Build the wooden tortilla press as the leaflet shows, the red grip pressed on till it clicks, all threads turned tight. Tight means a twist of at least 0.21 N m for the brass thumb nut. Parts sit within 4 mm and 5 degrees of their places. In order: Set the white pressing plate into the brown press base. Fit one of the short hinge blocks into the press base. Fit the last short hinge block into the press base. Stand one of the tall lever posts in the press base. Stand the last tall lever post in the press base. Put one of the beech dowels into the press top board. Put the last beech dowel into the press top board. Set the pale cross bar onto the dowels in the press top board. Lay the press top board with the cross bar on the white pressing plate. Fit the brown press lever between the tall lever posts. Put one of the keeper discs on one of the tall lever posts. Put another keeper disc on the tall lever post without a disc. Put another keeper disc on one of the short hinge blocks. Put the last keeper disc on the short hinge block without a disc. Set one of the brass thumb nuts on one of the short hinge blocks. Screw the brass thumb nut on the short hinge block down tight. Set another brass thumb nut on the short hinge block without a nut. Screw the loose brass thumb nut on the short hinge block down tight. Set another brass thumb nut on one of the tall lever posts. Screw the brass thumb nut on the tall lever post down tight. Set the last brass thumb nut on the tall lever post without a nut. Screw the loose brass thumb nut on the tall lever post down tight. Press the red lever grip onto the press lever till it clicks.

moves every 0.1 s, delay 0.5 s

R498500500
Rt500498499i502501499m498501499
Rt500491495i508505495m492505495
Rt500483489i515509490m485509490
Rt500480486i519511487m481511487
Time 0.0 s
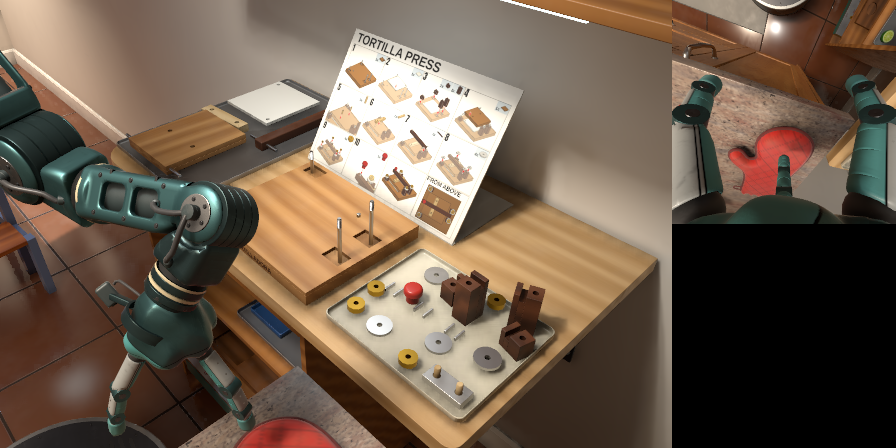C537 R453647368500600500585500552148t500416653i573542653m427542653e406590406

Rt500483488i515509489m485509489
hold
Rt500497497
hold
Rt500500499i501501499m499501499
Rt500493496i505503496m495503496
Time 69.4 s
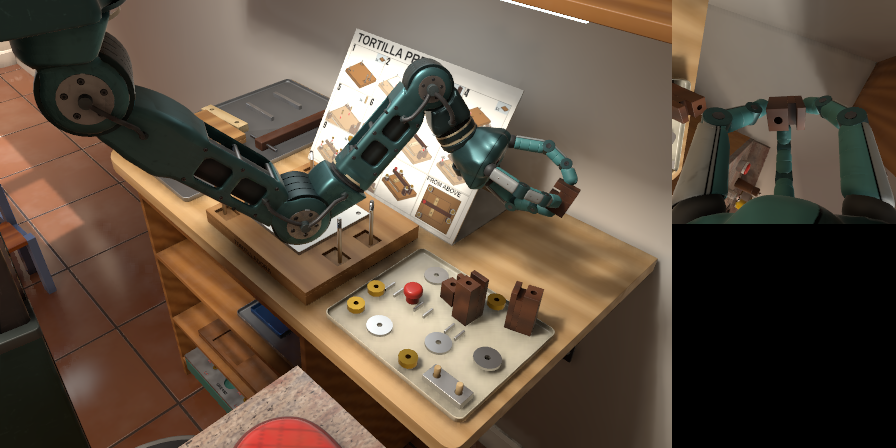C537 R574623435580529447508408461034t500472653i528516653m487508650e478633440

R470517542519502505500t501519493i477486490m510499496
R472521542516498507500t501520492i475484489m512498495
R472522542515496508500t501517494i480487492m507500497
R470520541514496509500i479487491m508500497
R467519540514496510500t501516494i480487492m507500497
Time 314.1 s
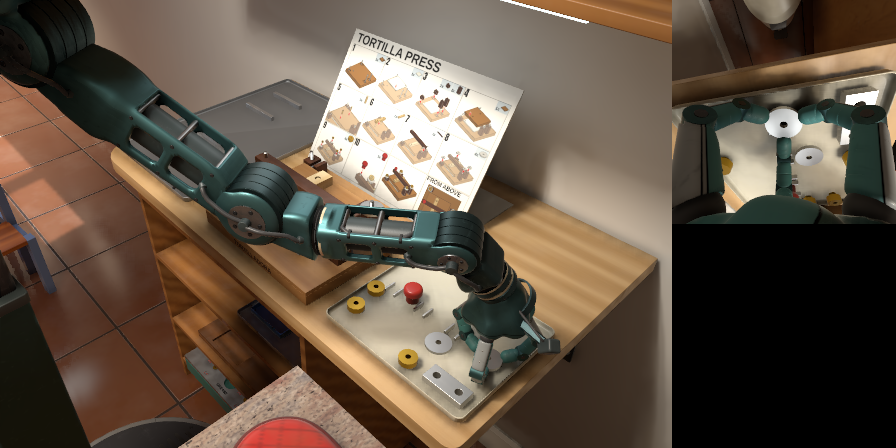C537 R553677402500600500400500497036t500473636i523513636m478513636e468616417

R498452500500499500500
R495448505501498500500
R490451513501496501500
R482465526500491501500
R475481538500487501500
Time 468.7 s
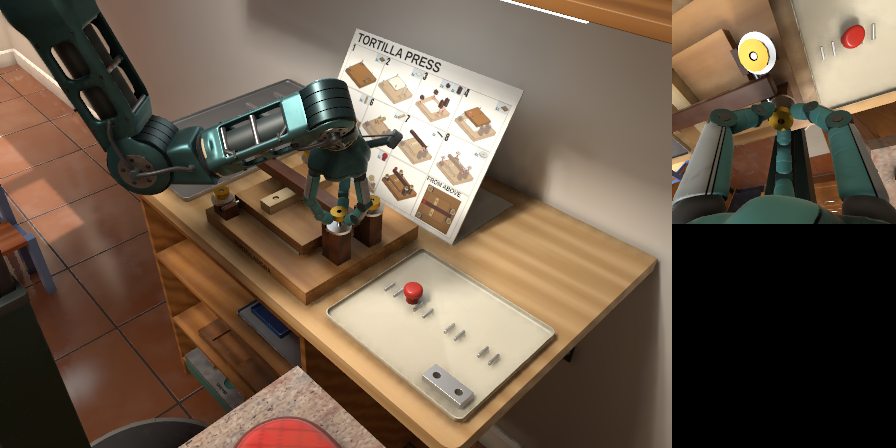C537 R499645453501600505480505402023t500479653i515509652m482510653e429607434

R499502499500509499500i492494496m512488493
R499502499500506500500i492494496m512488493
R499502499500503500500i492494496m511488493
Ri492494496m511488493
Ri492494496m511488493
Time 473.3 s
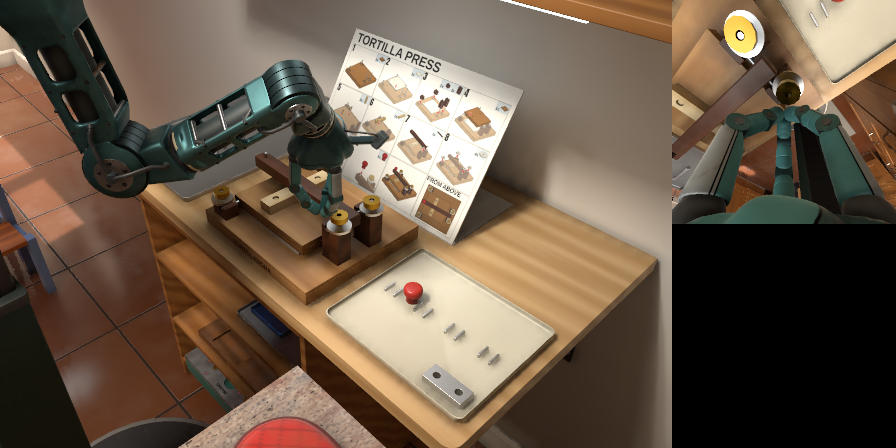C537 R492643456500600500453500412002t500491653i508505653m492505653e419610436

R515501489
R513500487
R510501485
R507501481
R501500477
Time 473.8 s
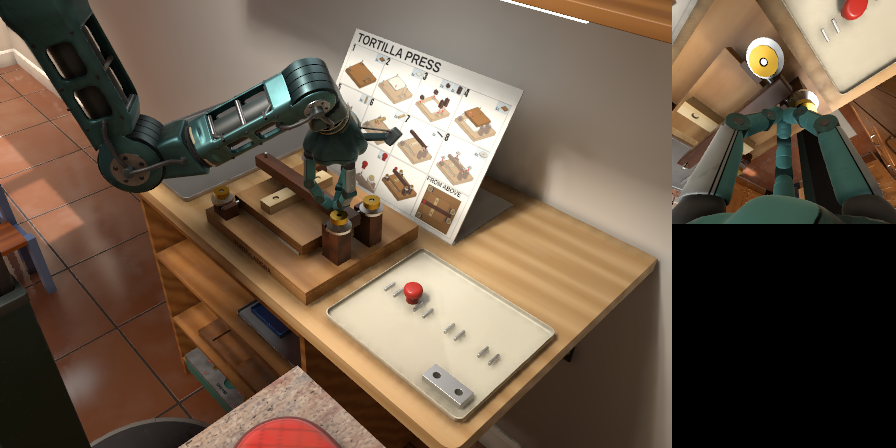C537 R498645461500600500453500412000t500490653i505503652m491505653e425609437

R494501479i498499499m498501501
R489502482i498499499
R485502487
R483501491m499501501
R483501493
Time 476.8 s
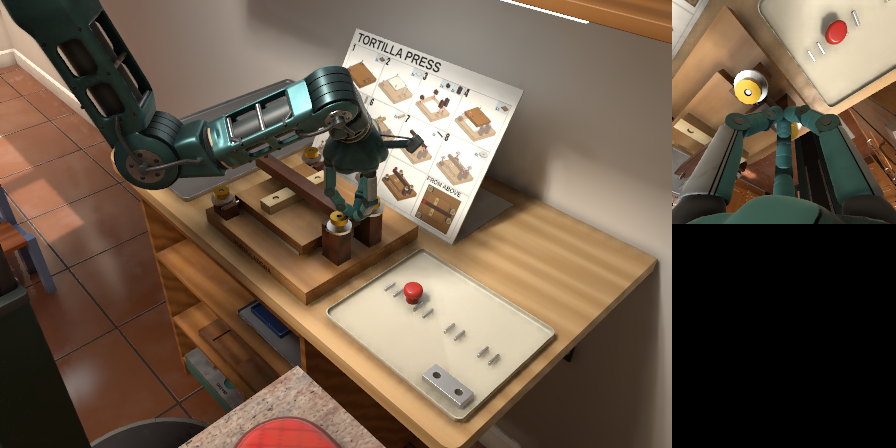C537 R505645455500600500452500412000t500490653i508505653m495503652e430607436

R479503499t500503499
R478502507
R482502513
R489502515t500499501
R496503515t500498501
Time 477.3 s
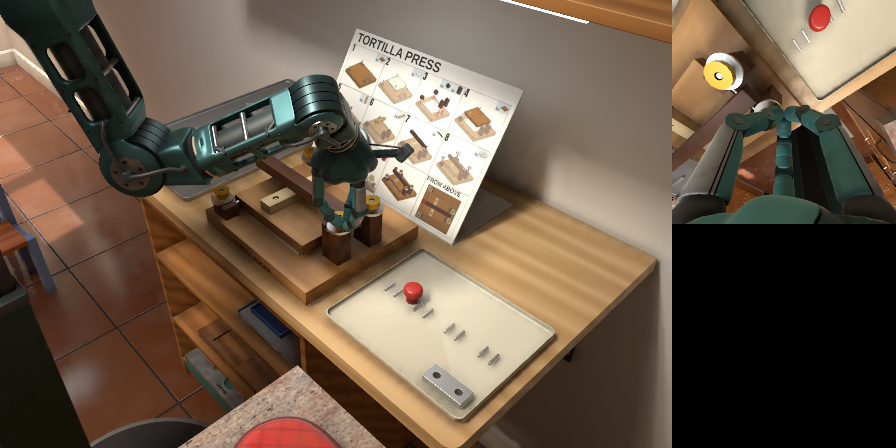C537 R500645448501600500452500412001t500490653i508505653m493504653e425608434

R500503514t500497502
R502502513t500496502
R505501513t500498500
R509501514t500501499
R515500510
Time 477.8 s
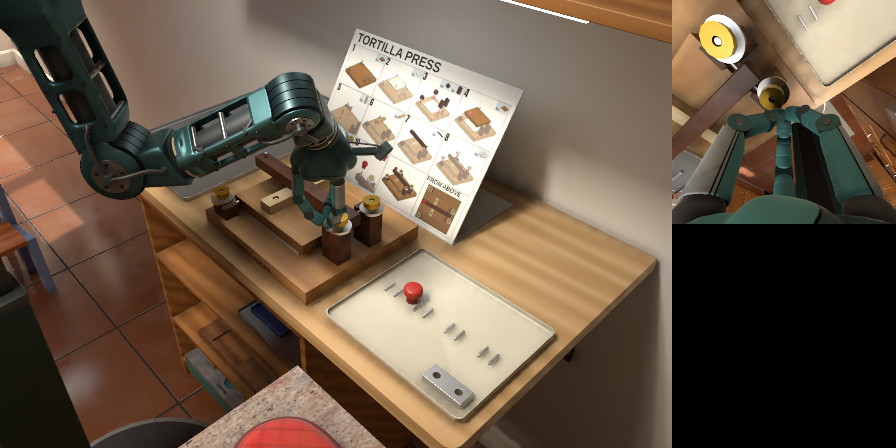C537 R492645451500600500452500412000t500493652i508505653m492504653e419610435

R517501504
R518501497
R515502492
R513501489
R511500488
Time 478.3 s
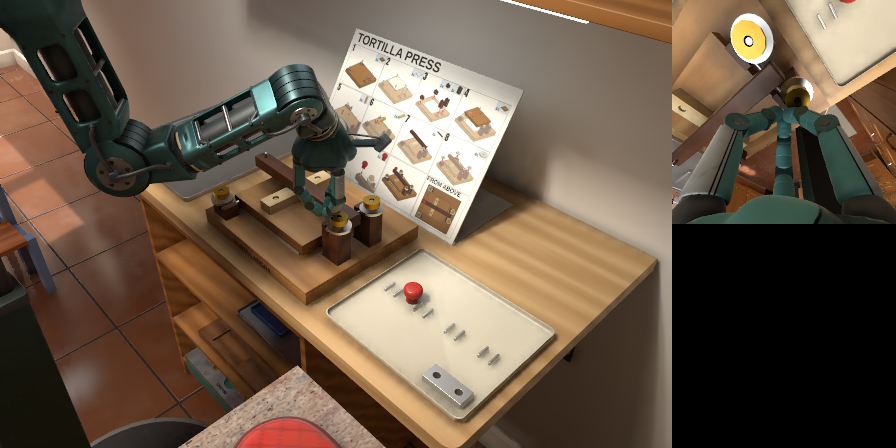C537 R493645459500600500452500412001t500490653i506503652m492505653e420610437

R510500486
R508501481m501499499
R502501476
R494501477
R488502482
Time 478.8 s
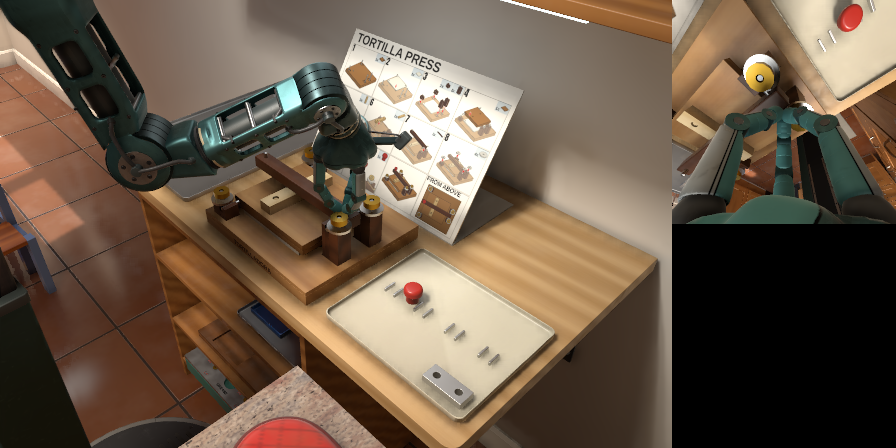C537 R501646459500600500453500412001t500490653i506503652m491505653e427608437

R485502487
R483501491m499501501
R483501494
R482502496t500502499
R479503499t500502499
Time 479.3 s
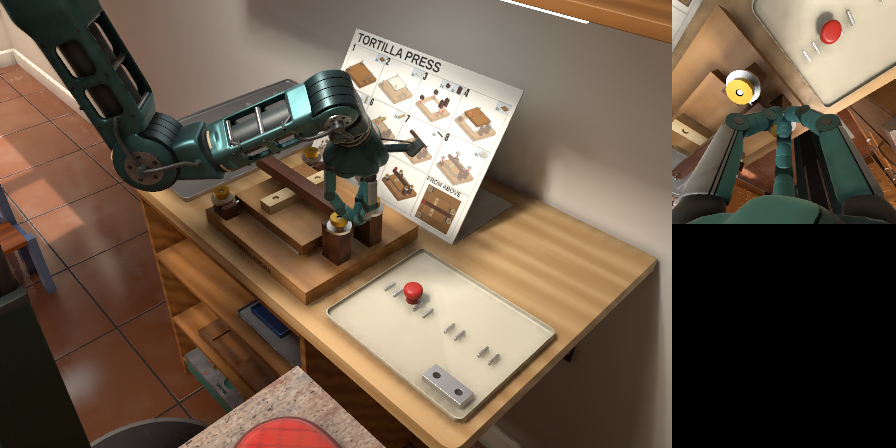C537 R505645452500600500452500412000t500490653i508505653m495503651e429607435

R478502506t500502500
R483502510
R490502509t500500501
Rt500498501
Rt500497501
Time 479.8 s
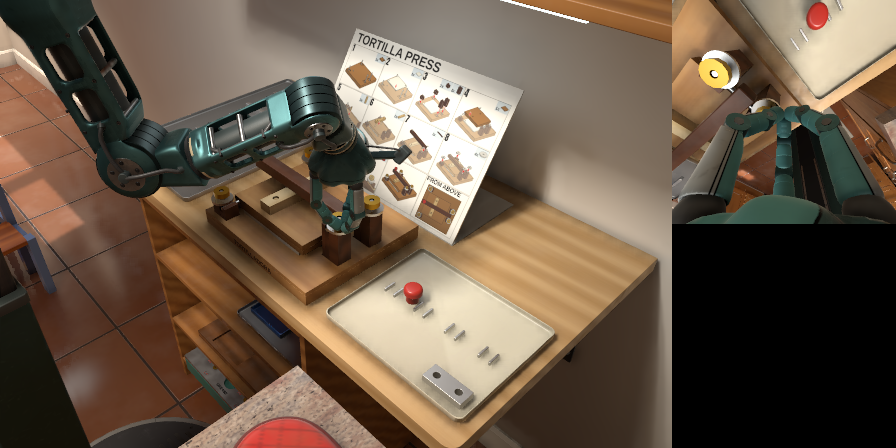C537 R500645448502600499452500412001t500492652i508505653m493504653e424609434

R501502499t500498500
hold
Rt500497501
R501502501
R500502505t500496502
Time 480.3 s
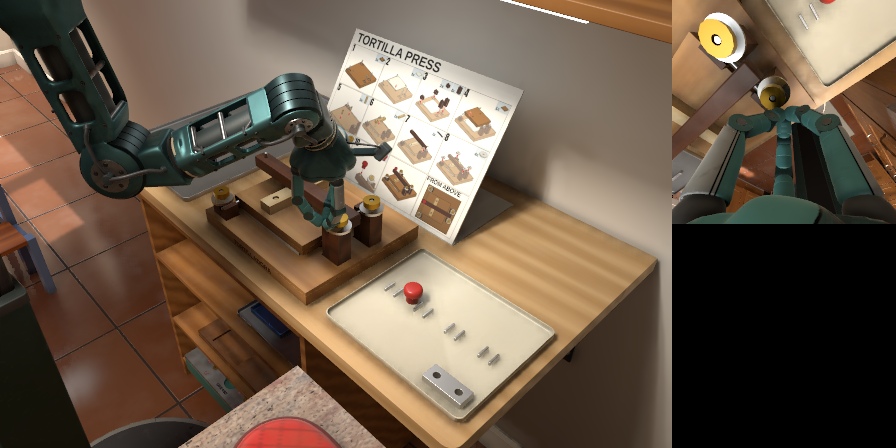C537 R493645451500600499452500412000t500494652i508505653m492505653e419610435

R500502510t500496502
R500502508
Rt500496502
Rt500496502
Rt500496502
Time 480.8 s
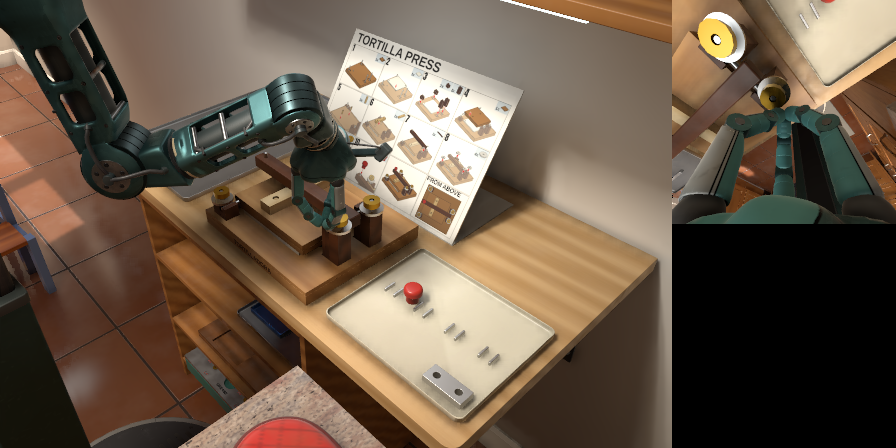C537 R493646451500600500452500412000t500493651i508505653m492505653e419610435

R501501500
R501501505
R501502510
R501502509
Rt500501499i499499499
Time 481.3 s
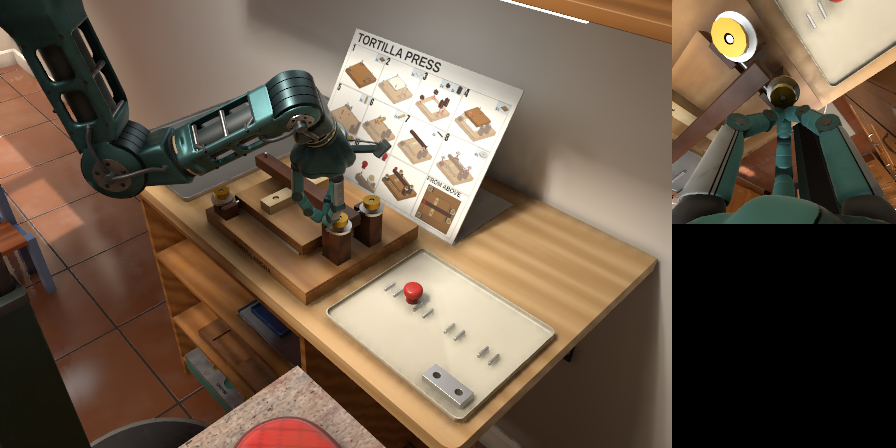C537 R492646454500600500452500412001t500492652i508505653m492505653e419610436

Rt500503499
hold
R503501502t500499500i501501500m497502500
R500498500t500492500i507504500m492504500
R499496499501498499500t500487499i513508499m488507500
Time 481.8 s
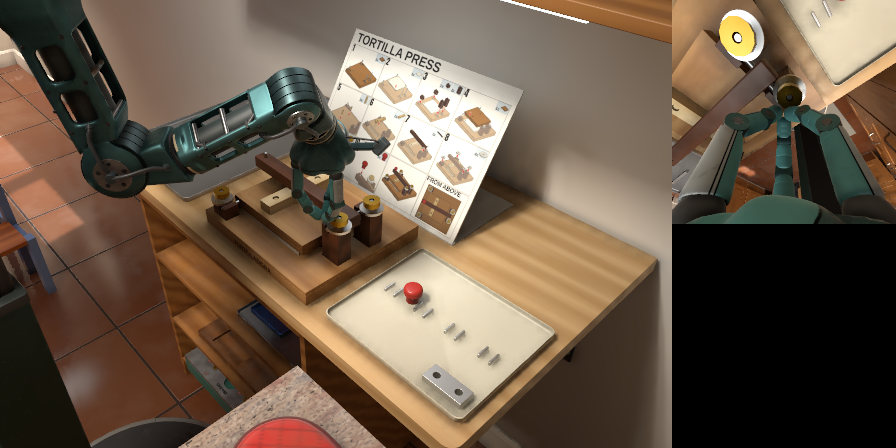C537 R492646456500600499452499412003t500489654i508505653m493504653e419610436

R502495497501491500500t500485500i518510499m486508500
R507496495500482500500i518510499
R512498493500473500500i511507500
R514501493500468500500t500498500i501500501
R512503494501473500500i496498501
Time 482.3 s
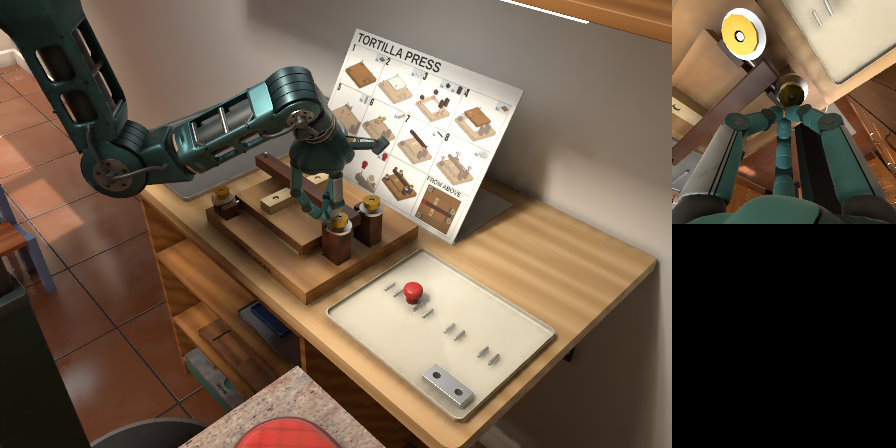C537 R492645456500600500452499412006t500488653i510506653m491505653e418610436

R507504496501481500500i495497501
R502505498500490500500
R499505499
R498505499
R499505498
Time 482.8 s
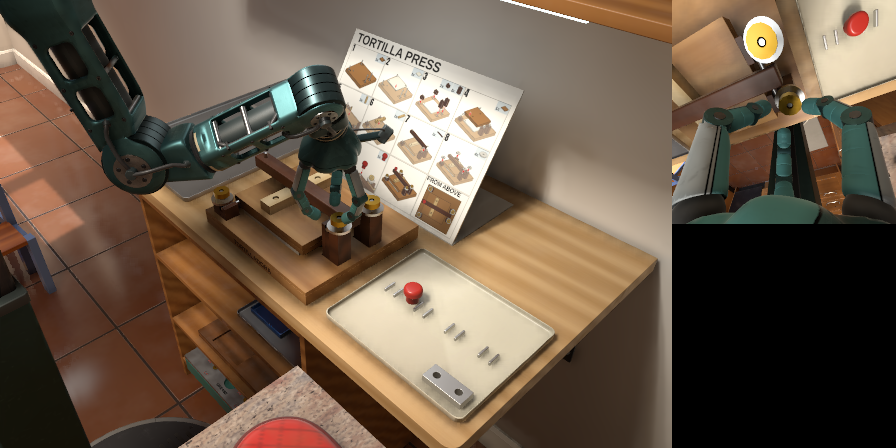C537 R496644455500600499485499401040t500474653i528516651m477513653e428608435

R499505498
R499504498
hold
hold
R498501499
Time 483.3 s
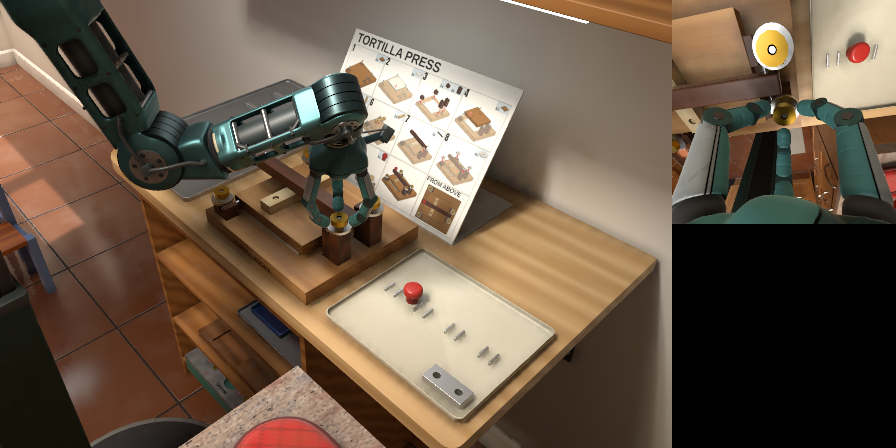C537 R498646454500600500504500400037t500473653i523513652m477513653e432606435

hold
hold
hold
R499500499t500506500i496498500m505497500
R499500500
Rt500506500i496498500
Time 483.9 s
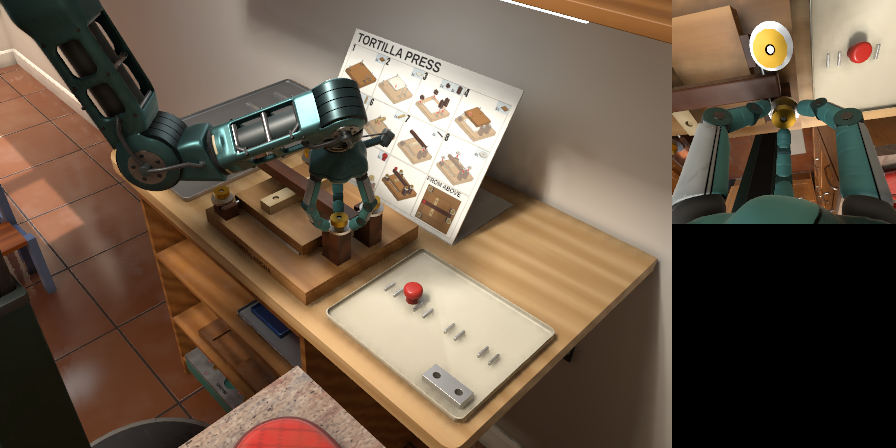C537 R498648454500600500503500400037t500473653i523513652m477513653e431606435

Rt500506500i496498500m505497500
Rt500506500i496498500m505497500
R500500498500502500500t500502499i499499500m502499499
R500501498500509500500t500512494i486492493m514492492
R499501498500517500500t500522487i474485483m527485482
R499500498500526500500t500529482i467481474m534480473
R499500498500533500500i467481475m533481475
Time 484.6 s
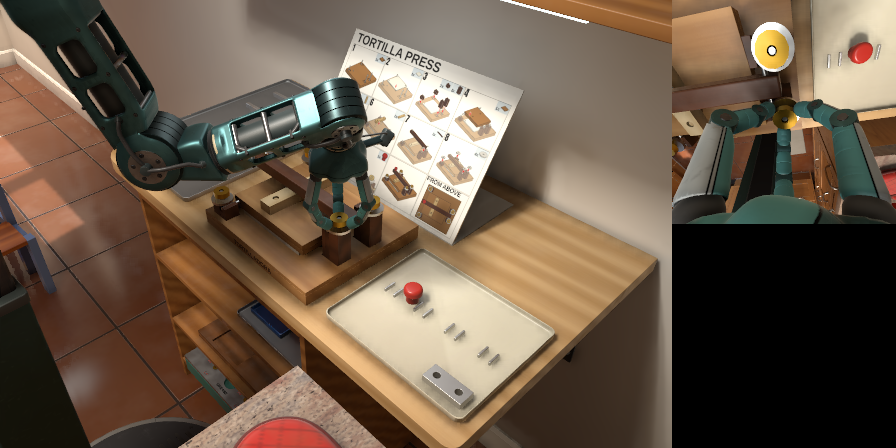C537 R498648454500600500503500400026t500479653i519511653m481511653e431606435

R499500498500537499500
R499499498500537499500t500527484
R499499498500537499500
R499499498501537500500
R498499498500533500500
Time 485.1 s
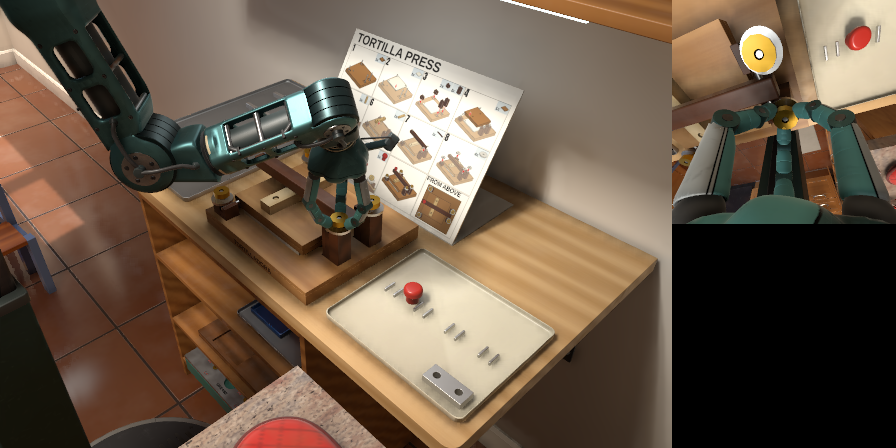C537 R498648455499600500482499402022t500482652i518510652m483510652e428607435

R498499498500528499500
R497500499500522499500
R497500500500516500500
R497500500500509500500
R497500500500505500500
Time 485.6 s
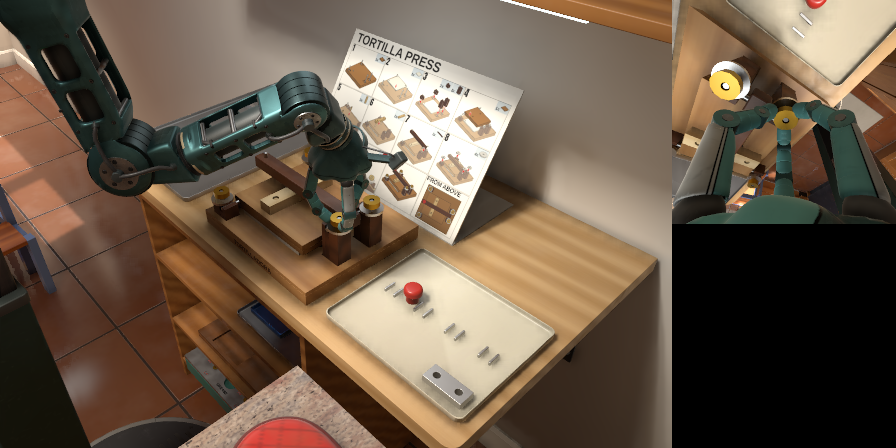C537 R499648455500600500426500433021t500482652i518510652m483510652e419610437

Rt500525485i469483476m535480474
hold
hold
Rt500513493i483491490m520489489
Rt500501500i499500500m501500500
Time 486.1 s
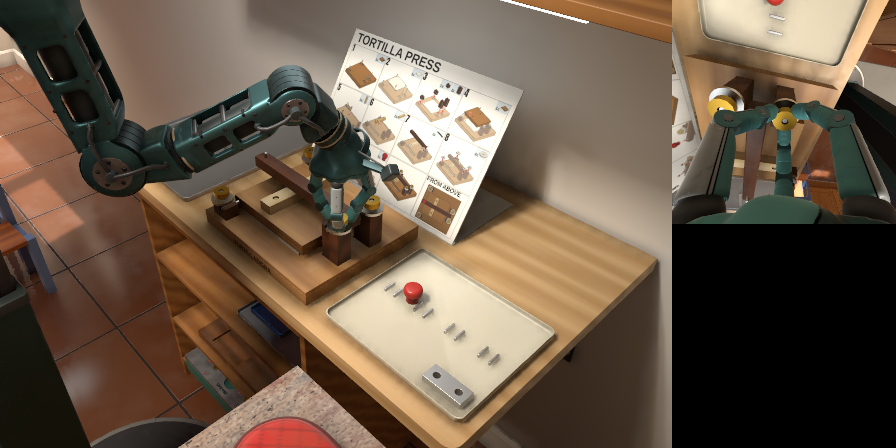C537 R499648454500600500408500461021t500483651i516509651m481511652e416610437

Rt500499500i501500500m499500500
Rt500499500i501501500m499500500
Rt500498499i501500499m499501499
Rt500498499i501500499m498501499
Rt500496499i502501499m497502500
Rt500497500m498501500
hold
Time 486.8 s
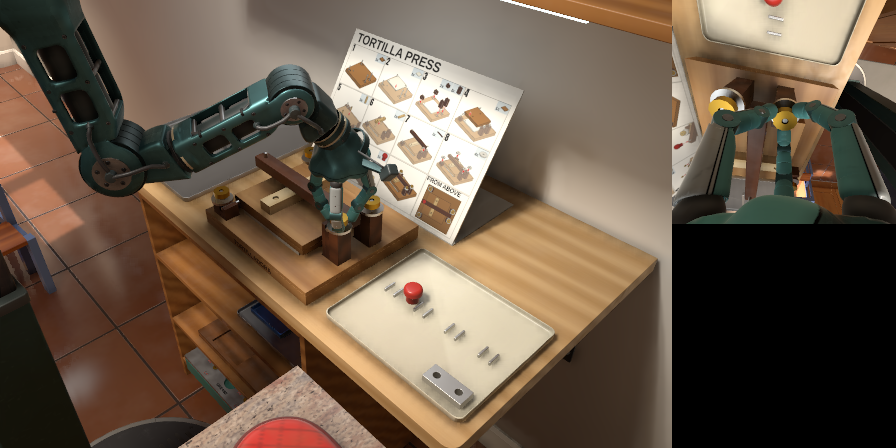C537 R499648454501600500407501463025t500482652i518510652m480512653e416610437

hold
hold
Rt500501500i499500500
R499500498500495500500t500499500
R499500498500486500500t500498501i500500501
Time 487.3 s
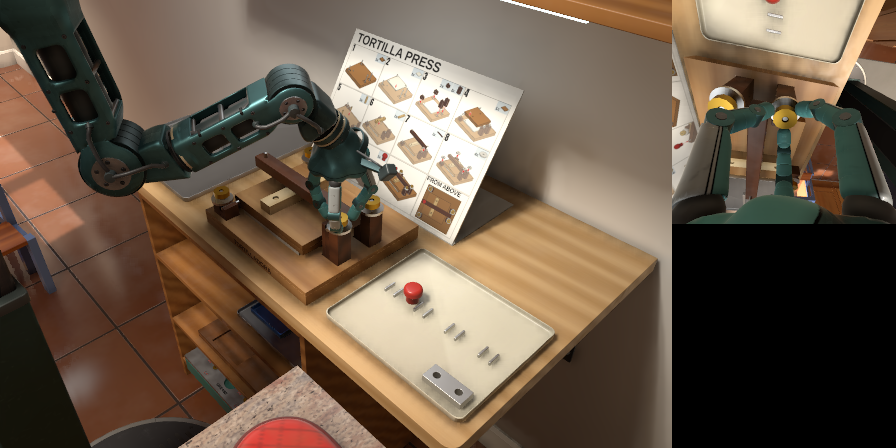C537 R499648454500600500407500463033t500477651i521512651m477513652e416610437

R499501498500475500500
R499501498500464501500
R499501498500457501500t500499500
R499500498501453500500i501500500
R500500498501455500500
R500500498501459500500
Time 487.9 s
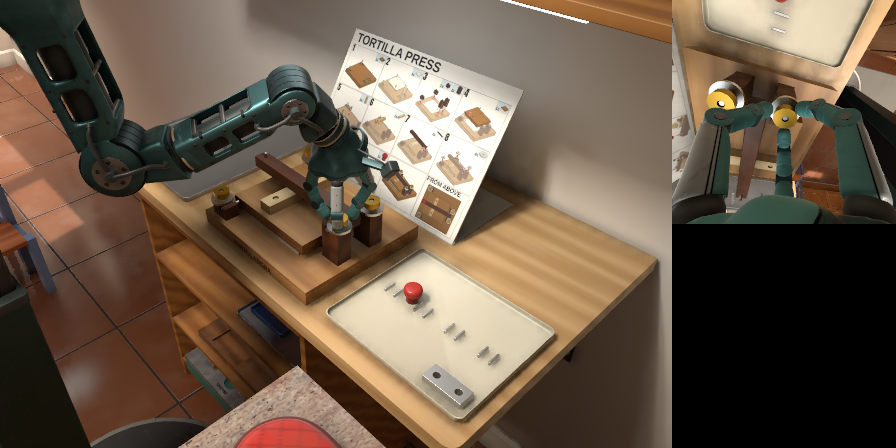C537 R498648455500600500413500451034t500476652i521512652m477513652e417610437

R499500499500467500500
R499500499500475500500
R499501499500484501500
hold
hold
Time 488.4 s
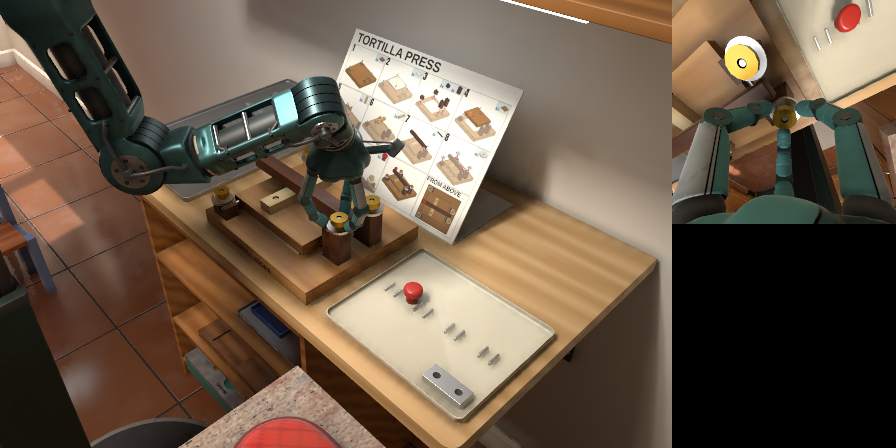C537 R498648454500600500471500404035t500475652i522513652m477513652e425608435

hold
Rt500502500i498499500m502499500
Rt500504500i496498500m504498500
Rt500504500
Rt500504500i496498500m504498500
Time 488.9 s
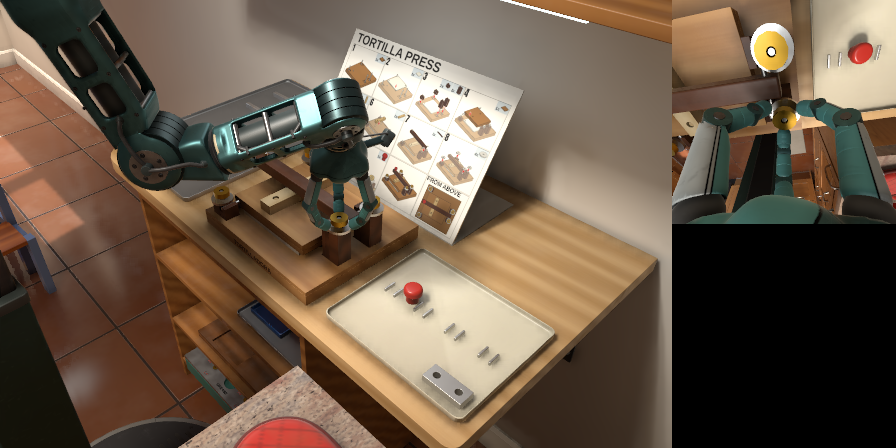C537 R498648454500600500503500400035t500475652i522513652m477513652e432606435

Rt500504500i496498500m504498500
Rt500504500i496497500m499500500
Rt500505498i493496497m508496497
Rt500515492i480488488m521488488
Rt500520489i475486483m526485484
Rt500519490
Rt500518491
hold
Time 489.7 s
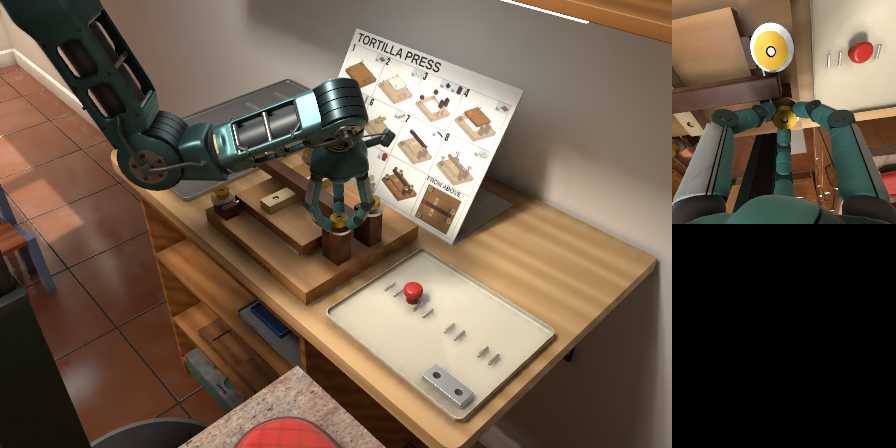C537 R498648454500600500503500400026t500480653i518510653m480511653e432606435

hold
R499499498
R499499498500501499500
R499499498500509499500
R499499498500519500500
R499500498501530500500t500520489i473484481m527485482
R499500498500536500500t500523487i470483478m529483479
R498500498500536500500t500525485i468482475m533481475
R497500499500533500500i469483477m534481475
R496499500500526500500t500524486i470483477
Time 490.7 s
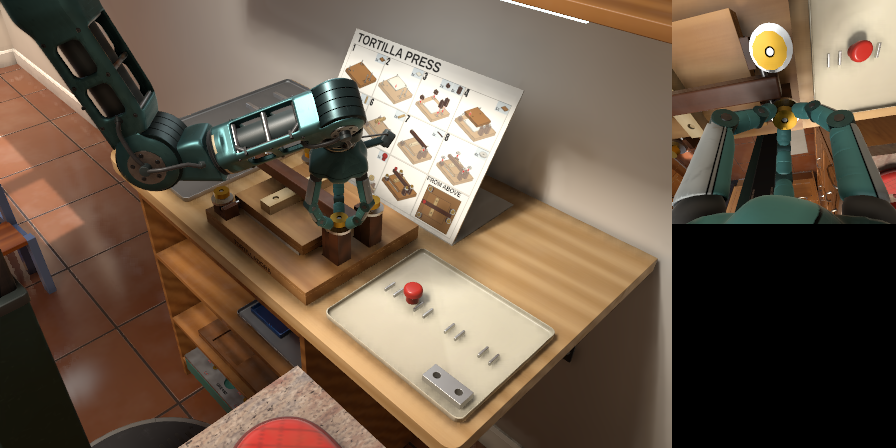C537 R498648454500600500498500400022t500481652i517510652m482510652e431607435

R496499500500519499500
R496500500501511500500
R496500500501506500500
hold
R497500501t500525485i470484477
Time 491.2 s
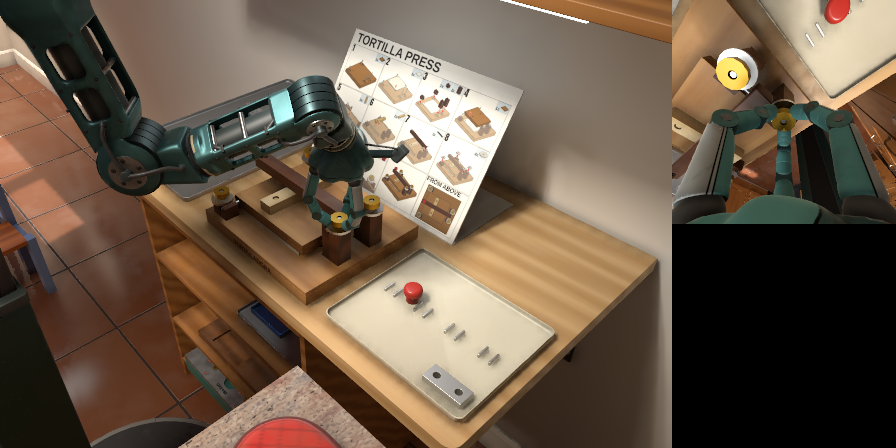C537 R499648454500600500446499416021t500483651i515509651m481511652e423609436

Ri470484478
hold
R498500501500501500500t500520489i476487485m526485483
Rt500507497i491495496m509495496
Rt500499500i501500500m499500500
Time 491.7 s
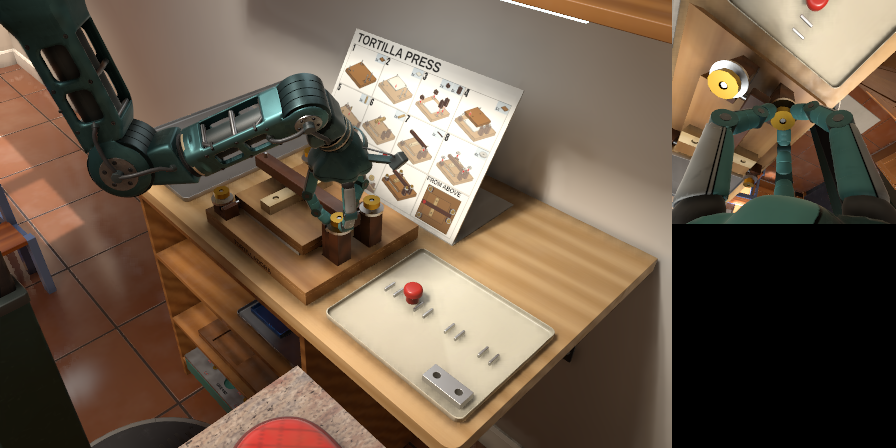C537 R499648454500600500432500426022t500481652i515509651m482510652e420610436

Rt500499500
Rt500499500i501501500m499501500
Rt500498499i501500499m499501499
Rt500498500m498501500
R499501499i500500499m498501500
hold
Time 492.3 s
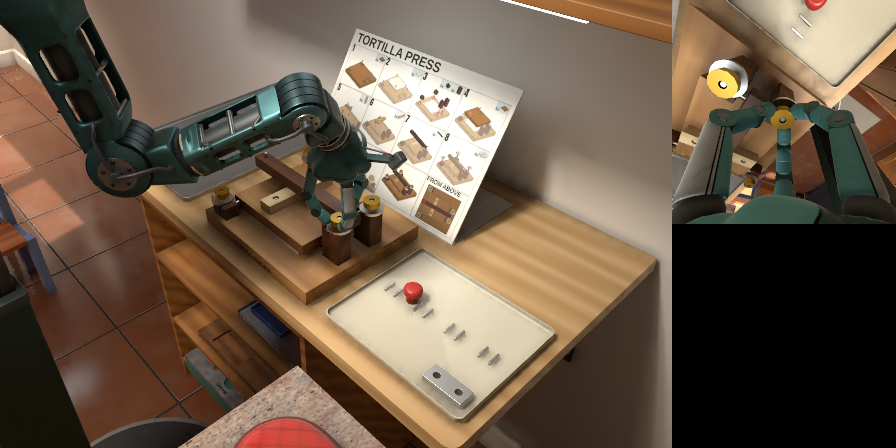C537 R498648454500600500432500427024t500479652i516509652m482511652e420610436

hold
R499500499500499500500i499499499
R499500499500491500500
R499501498500481500500i498499499
R499501498500470500500
R499501499500464500500
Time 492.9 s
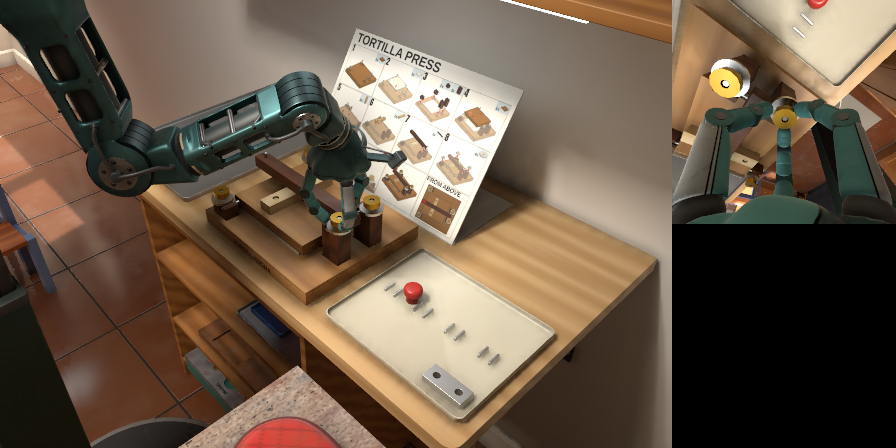C537 R498648454500600500432500427031t500476652i520511652m479512652e420610436

R499500499501464500500i498499499
R499500499500468501500
R499500499500476501500i498499500
R499500499500483500500
R498501498501491500500
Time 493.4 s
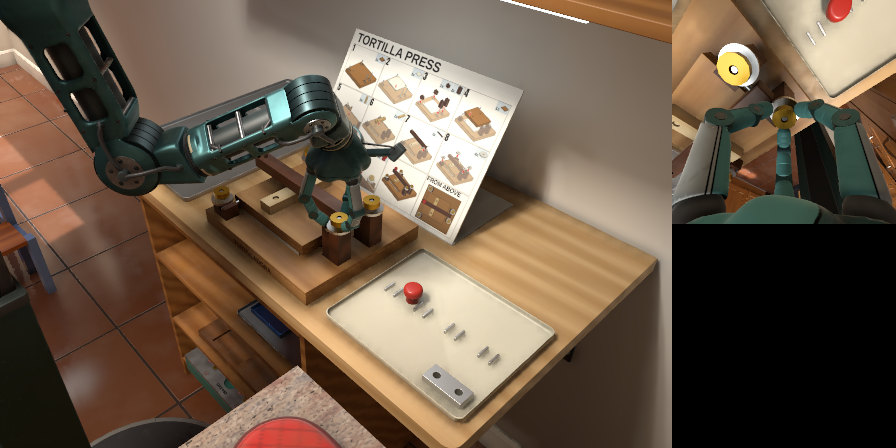C537 R498648454500600499458500409031t500476652i520511651m479512652e423609436

hold
hold
hold
hold
R499500499t500502500i502501501m502499500
